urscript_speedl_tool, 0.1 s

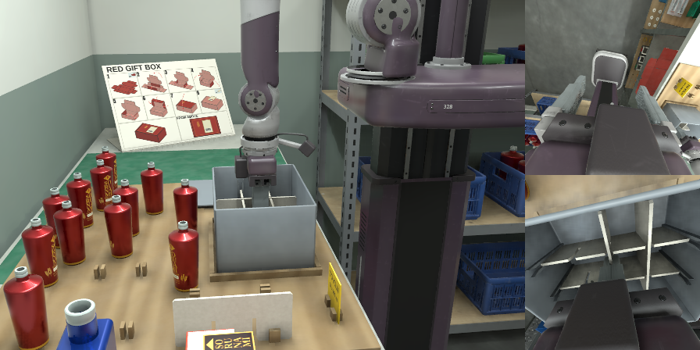R -5 377 861, 0 100 0, -11 0 99, 3. L 438 206 615, 0 100 0, -99 0 -11, 94. Base. Camera 1277, 0 33 94, 100 0 0

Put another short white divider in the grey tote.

speedl(in_tool([0.003, 0.003, 0.000, 0.00, 0.00, 0.00]), a=5) # right
rq_move(206) # right
speedl(in_tool([0.000, 0.000, 0.000, 0.00, 0.00, 0.00]), a=5) # left
rq_move(0) # left
set_base([0.000, 0.000, 0.00])
